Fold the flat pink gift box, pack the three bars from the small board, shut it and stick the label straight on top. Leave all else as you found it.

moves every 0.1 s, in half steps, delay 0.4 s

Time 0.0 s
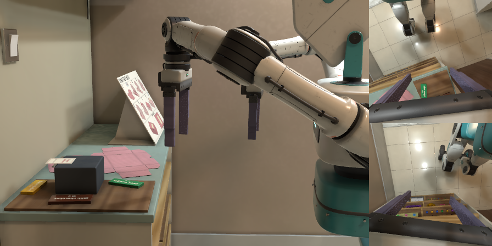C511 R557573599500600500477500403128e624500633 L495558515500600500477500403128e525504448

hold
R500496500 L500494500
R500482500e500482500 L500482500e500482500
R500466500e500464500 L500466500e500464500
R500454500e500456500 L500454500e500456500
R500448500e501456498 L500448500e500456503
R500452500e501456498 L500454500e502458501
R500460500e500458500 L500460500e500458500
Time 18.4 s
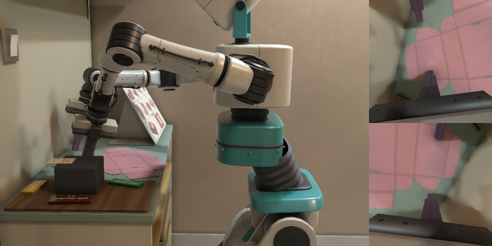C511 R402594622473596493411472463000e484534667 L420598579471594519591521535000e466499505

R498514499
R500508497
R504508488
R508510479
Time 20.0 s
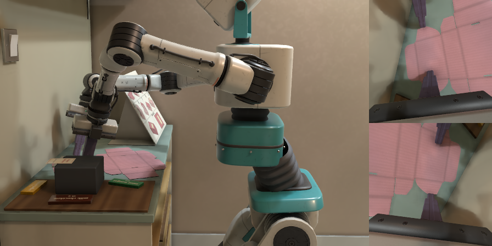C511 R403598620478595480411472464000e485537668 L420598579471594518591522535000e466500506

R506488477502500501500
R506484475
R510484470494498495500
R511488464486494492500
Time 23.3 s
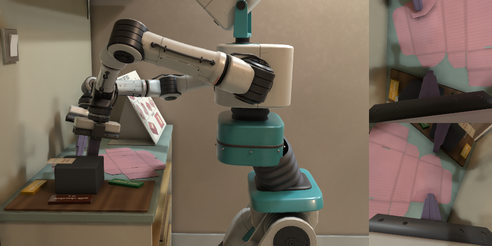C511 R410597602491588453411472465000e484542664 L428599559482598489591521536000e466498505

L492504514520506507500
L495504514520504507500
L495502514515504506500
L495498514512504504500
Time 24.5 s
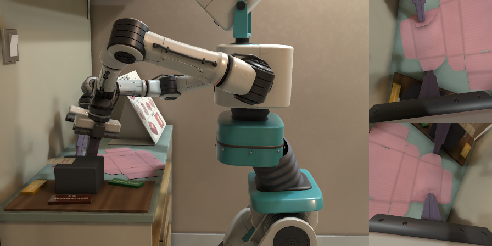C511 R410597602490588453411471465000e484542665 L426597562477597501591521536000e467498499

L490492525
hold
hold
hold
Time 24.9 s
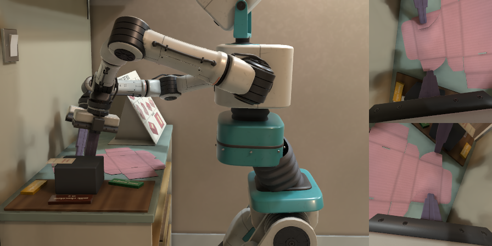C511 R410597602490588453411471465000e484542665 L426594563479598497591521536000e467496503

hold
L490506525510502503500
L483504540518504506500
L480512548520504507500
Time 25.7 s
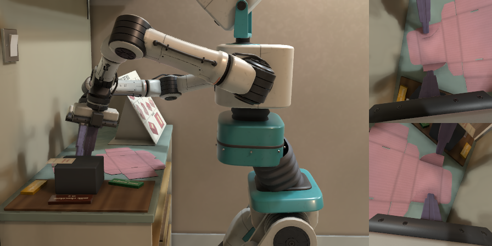C511 R410597602490588453411471465000e484542665 L424589569475597505591521536000e468496502

L494544508503502500500
L495528506
L498522503
L499516502
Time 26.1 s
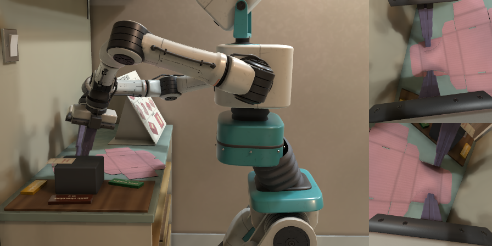C511 R410597602490587453411471465000e485543665 L420590577471594517591521536000e466499502

hold
hold
hold
hold
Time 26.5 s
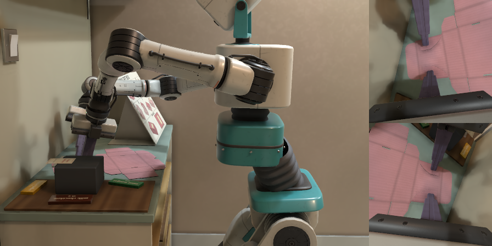C511 R410597602490588453411471465000e484542665 L420598578471594518591521536000e465503503

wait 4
L499512502
L498502499
L501486496e505482496
L505472484494498498500e508472496
L510466473488498496500
L514476463483496493500
L515486459481494491500
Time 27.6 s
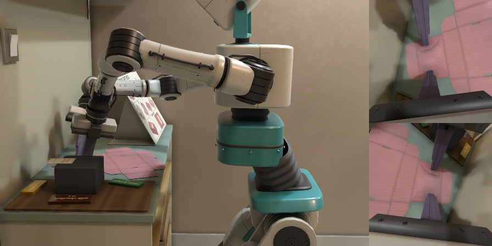C511 R410597602491588453411471465000e484542665 L420597578472594518591521536000e465503503

L510496473487496493500
hold
hold
hold
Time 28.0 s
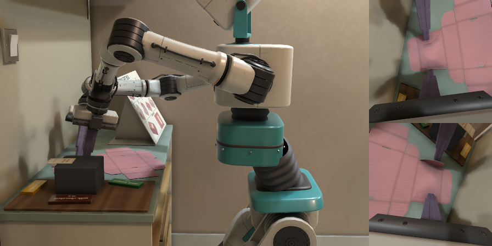C511 R410597602491588453411471465000e484542665 L423591572475596508591521536000e467497502

hold
hold
L494506501
hold
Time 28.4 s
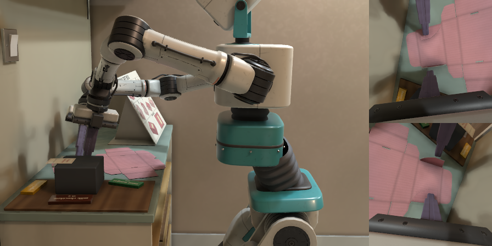C511 R410597602491588453411471465000e484542665 L424590569476597504591521536000e467496503

hold
hold
L534492500498500499540
L570482502497500498540
L587488513503500492540
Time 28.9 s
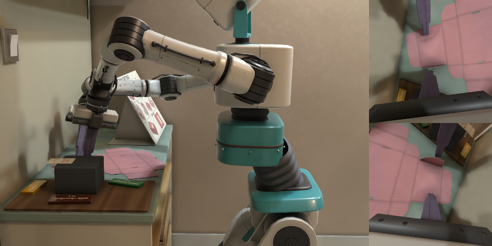C511 R410597602491588453411471465000e484542665 L423591569476597504591521536000e467496503

L587504526509500487540e506488492
L588512532512500484538e502496497
L587514533510502483500e498504499
L583516533512502484500e497510500
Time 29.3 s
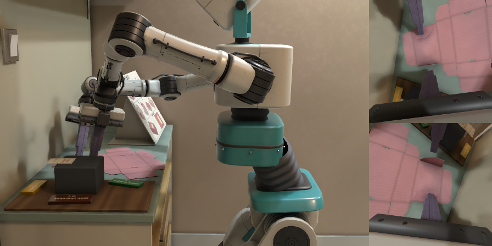C511 R410597602491588453411471465000e484542665 L429589569477597504591521536000e468493502

L574520531512500484500e495512504
L548532520
L517540507
L502536501
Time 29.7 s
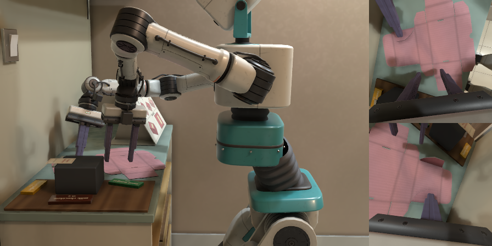C511 R410597602491588453411471465000e484542665 L448589575485598510592510537064e469492501

L497524500
R500510500 L498520499
R496494502 L498520499
R492478514509504501500 L498520499
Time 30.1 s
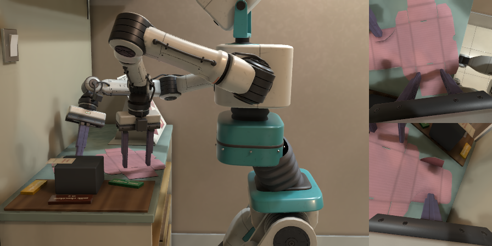C511 R410597602491588453411471465000e484542665 L462596580493599516593501537064e468495503

R486466529517506507500
R482474541525508510500
R488484548529510511540
R519484556529510511540 L498520499
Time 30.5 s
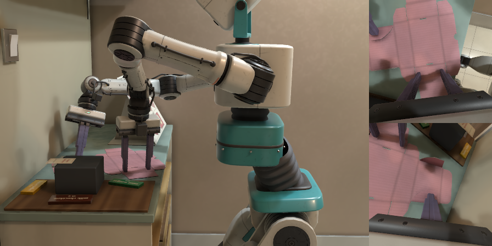C511 R410597602491588453411472464000e484542664 L462598580493598516593500537064e467496503

R554480559527508507540
R572488557525504493540
R575498550522502479540
R573504546521500471540
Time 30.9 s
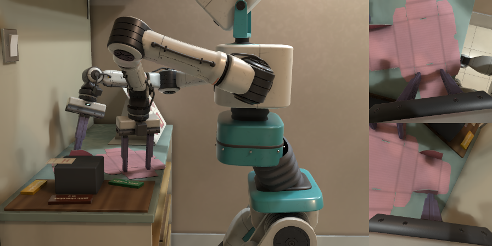C511 R407591610483594470411472465000e484536667 L462598580494598516593500537064e467496503

R574508548521500471540
R568510557517500480540
R557516564513502489532
R538526553
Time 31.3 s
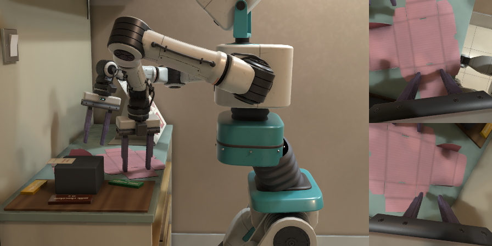C511 R421588623484598489409481464057e489532677 L462598580494599516593500537064e467496503

R521532532504500498500
R508522516
hold
hold
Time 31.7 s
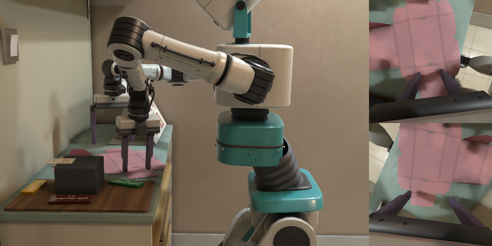C511 R436590635498600502407499464128e493531683 L462598580494599516593500537064e467496503

hold
hold
hold
R496504502
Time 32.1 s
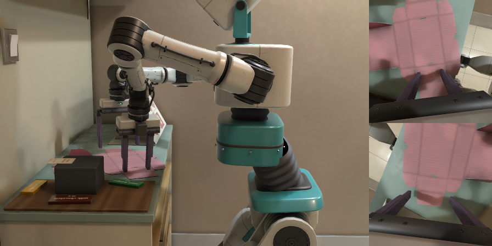C511 R439594639499600503407500464128e496532686 L462598580494599516593500537064e467496503

hold
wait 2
R497516500500498500500
R496528502
R498528503
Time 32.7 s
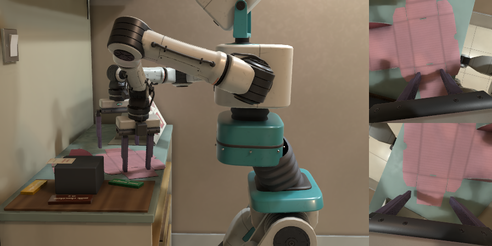C511 R438594639499600503407500464128e496532686 L462598580494599516593500537064e467496503

R498522503
R499516502
R500510497
R503510490
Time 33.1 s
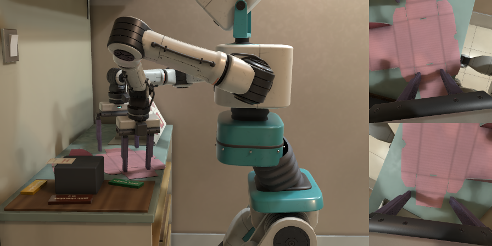C511 R438597640498600504407500463128e496533686 L462598580494599516593500537064e467496503

R507510480
R510510473496500499500
R510512473492500497500
R507512480488500496500
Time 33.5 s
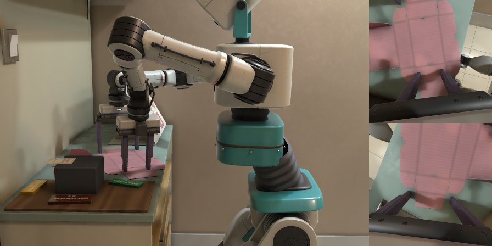C511 R438599640499600504407500463128e496534686 L462598580494599516593500537064e467496503

R505510484483500493500
R506510485479500492500
R505508484479500492500
R505504484483500493500
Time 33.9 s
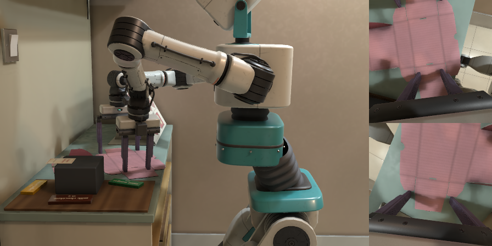C511 R439599637499600503407500463128e496535685 L462598580494599516593500537064e467496503

R506500485
R505496486
R505492486498500499500
R503490485502500501500
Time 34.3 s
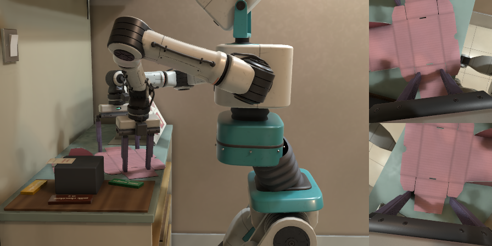C511 R439599637504600491407500463128e498536687 L462598580494599516593500537064e467496503

R505490484503500502500
R507486480503500502500
R508484476
R510484473498500499500
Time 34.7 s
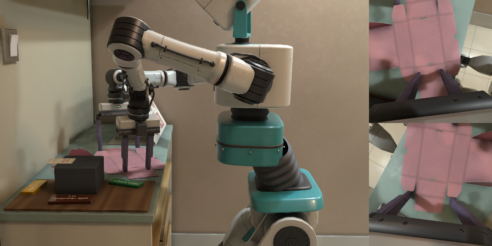C511 R439597637504599491407500463128e498535687 L462598580494599516593500537064e467496503

R512486467
R514492461
R515494459497500498500
R515500459486500492500 L498520499500500500500
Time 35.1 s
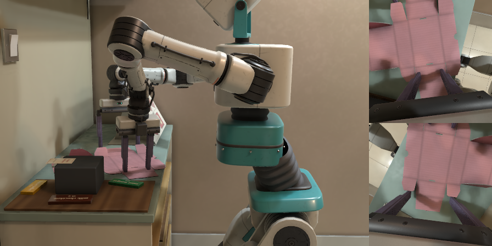C511 R440593635502600494407499463128e497533686 L462598580494599516593500537064e467496503

R515508462472500487500
R512518467465500487500
R508526471467500488500
R506530477474500488500
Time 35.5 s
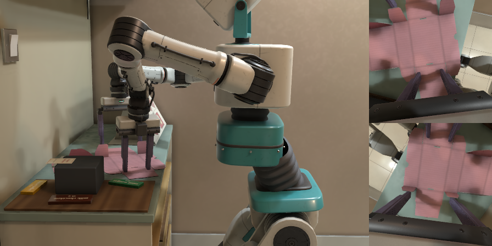C511 R443591627503600492407500462128e495533684 L462598580494599516593500537064e467496503

R506532485480500490500
R503526492488500496500
R500520497
hold
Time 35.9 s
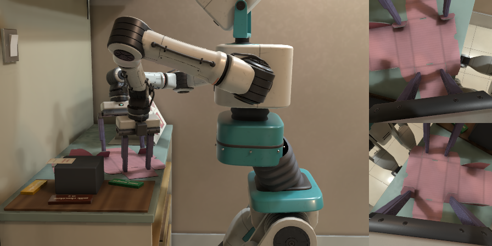C511 R446594620511595471407500462128e497538686 L462598580494599516593500537064e467496503

R500520500
hold
hold
R501508498500502500500
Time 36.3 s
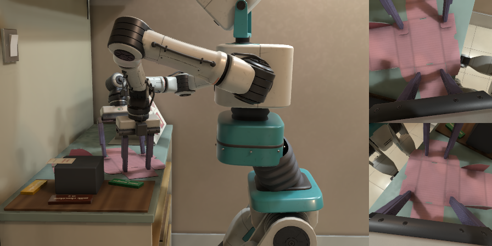C511 R447597619515591462407500462128e499541686 L462598580494599516593500537064e467496503

R500496503502502501500
R497480515509502504500
R488466531517502507500
R481472543526502509500
R480486548531500512460
R483508540523500509460
R486524529510500503460
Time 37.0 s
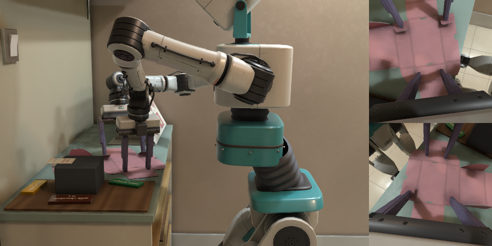C511 R447595620514593465407500463128e499540686 L462598580494599516593500537064e467496503

R491532516
R496528505
R499524502502500501460
R497522500502500501474 L500516497498500499540
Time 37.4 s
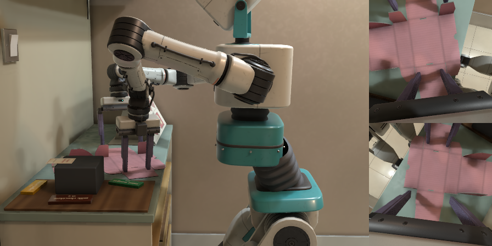C511 R443592629506598482407499464128e497535687 L462598580494599516593500537064e467496503

R498520499500500500500 L505496484485500494540
R498520499 L512476467473500490540
R500522500 L514478463475500490540
L514502463481500491540
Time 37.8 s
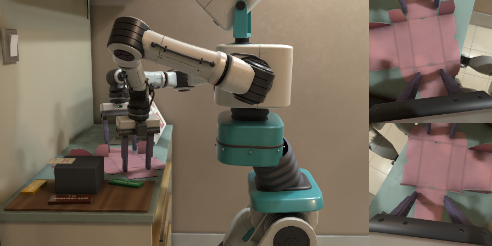C511 R442597631507598484407500464088e498537687 L462598580494599516593500537064e467496503

L508512476491500496540
L501506491496502499540
L498500499498500499540
L499500502500500500523
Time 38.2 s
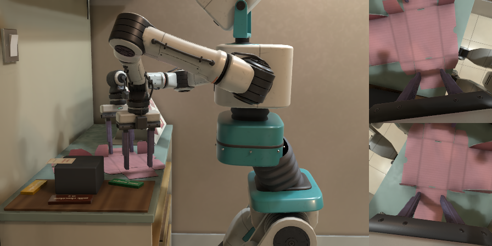C511 R442598631506599484407500464065e498537686 L464595575500600501593500537064e468494507

L499502502
hold
hold
hold
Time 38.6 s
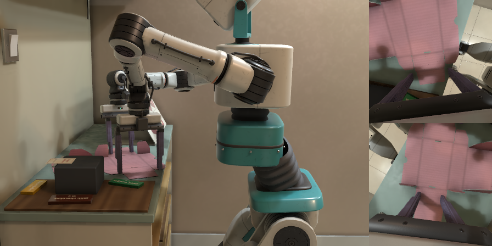C511 R442598631506599484407500464065e498537686 L465596571501600496593500537126e467494507

R498522499 L498508499
L500516497
L498518499
L497518500
L497514500
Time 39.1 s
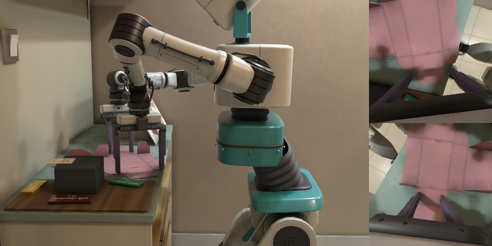C511 R442598631506599484407500464065e498537686 L466596571501600497593500536128e467494507

L496510502
L492510511
L490510520
L487512528
